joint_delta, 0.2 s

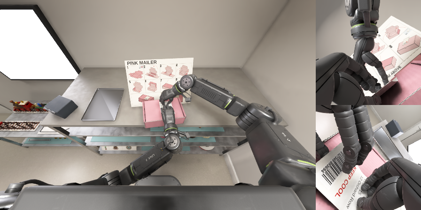R joints 62 32 -70 85 91 -61 -55, 536 -51 950, 14 2 -99, -7 100 1, 11, tips 13 28 105, 18 51 105, 3 52 105, -11 53 102, -24 54 92. L joints 7 -1 -58 102 -74 -68 70, 470 -59 964, 76 9 -64, -64 -5 -77, 17, tips 13 -23 104, 17 -51 105, 4 -52 105, -10 -53 102, -23 -55 92. Torso joints 790. Base. Head 0 52. Camera 127 -1 1454, 62 0 -79, 0 -100 0

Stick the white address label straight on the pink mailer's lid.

R496497497493498503495502t500500501i500503501m500500500r500500500l500500500 L500499500501501500498504t500503500i500498500m500500500r500500500l500500500 B500500500
